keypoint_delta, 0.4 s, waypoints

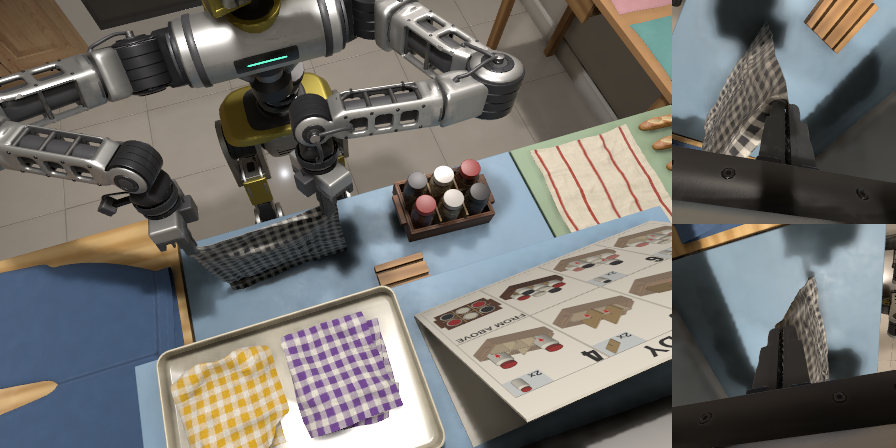R -297 745 276, 8 97 -24, -28 25 93, 2. L -45 744 349, 7 97 -24, 66 -22 -72, 2. Base. Camera 1849, -4 92 39, 100 4 0

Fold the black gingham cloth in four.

R492473528494505516496501508 L491474529500502507494502514 B499500500
